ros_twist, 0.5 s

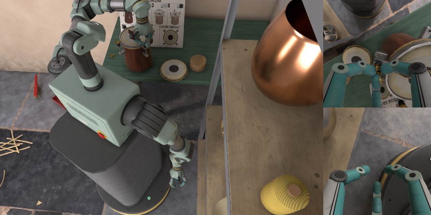R 88 -314 333, -34 -25 -91, -28 95 -15, 36, tips 0 -26 146, 22 13 147, -22 13 147. L 479 146 994, -1 0 -100, -48 88 0, 10, tips 0 16 131, 9 -5 130, -9 -8 130. Base. Camera -223 -482 1839, 42 33 -85, 56 -83 -4

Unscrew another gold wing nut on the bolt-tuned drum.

right_twist: {linear: {x: 0.000, y: 0.000, z: 0.000}, angular: {x: 0.00, y: 0.00, z: 0.00}}
right_gripper: {position: 0.036}
right_thumb: {thumb_x: 0.000, thumb_y: 0.000, thumb_z: 0.000}
right_index: {index_x: 0.000, index_y: 0.000, index_z: 0.000}
right_middle: {middle_x: 0.000, middle_y: 0.000, middle_z: 0.000}
left_twist: {linear: {x: -0.003, y: 0.005, z: 0.000}, angular: {x: 0.00, y: 0.00, z: -0.90}}
left_gripper: {position: 0.026}
left_thumb: {thumb_x: 0.000, thumb_y: 0.024, thumb_z: 0.004}
left_index: {index_x: 0.025, index_y: -0.014, index_z: 0.006}
left_middle: {middle_x: -0.021, middle_y: -0.016, middle_z: 0.002}
cmd_vel: {linear: {x: 0.000, y: 0.000}, angular: {z: 0.000}}
